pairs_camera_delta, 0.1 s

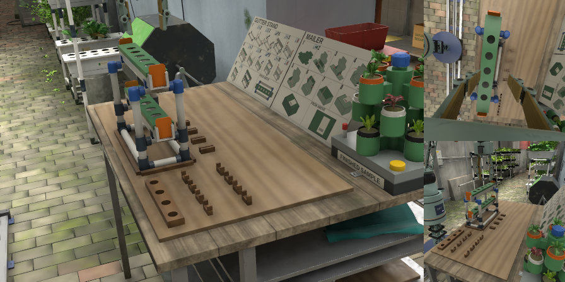R -188 -332 1415, 7 91 40, 94 -20 29, 86. Base. Camera 628, -7 -92 -39

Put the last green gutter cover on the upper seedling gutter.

position x=+24 y=-34 z=-4 grip=+40 | base forward=+0 left=+0 turn_left=+0.0
